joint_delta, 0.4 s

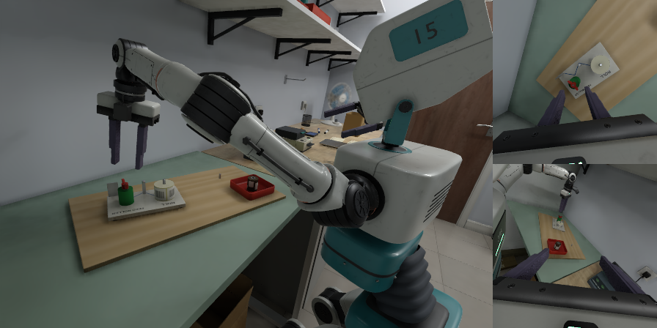R joints 59 50 13 141 -71 90 6, 310 -137 260, 51 79 -34, 85 -41 33, 128. L joints -28 130 30 62 -61 93 -44, 488 532 158, 13 8 -99, -62 -77 -15, 50. Torso joints 206. Base. Camera -146 669 402, 71 -61 -36, -62 -78 9

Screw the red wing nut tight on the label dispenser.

R498500500500499500499500 L782388429850307428704520 B500500500
